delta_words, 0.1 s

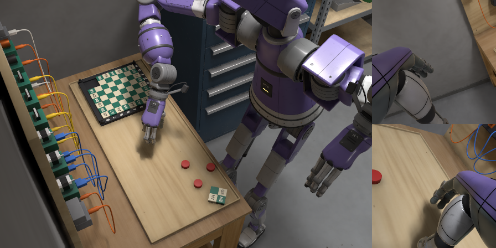R -79 1194 927, 0 100 -2, -38 -2 -92, 62, tips 15 8 124, 24 85 125, 6 85 125, -10 40 66. L 347 826 538, 0 100 0, 76 0 65, 96, tips 15 12 123, 21 -106 124, 4 -106 125, -13 -107 122. Base. Camera 1260, 2 77 63, 100 -2 0

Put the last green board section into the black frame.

R right 47 near 49 ccw 7 close 1t500500500i500500500m500500500r500500500 L right 0
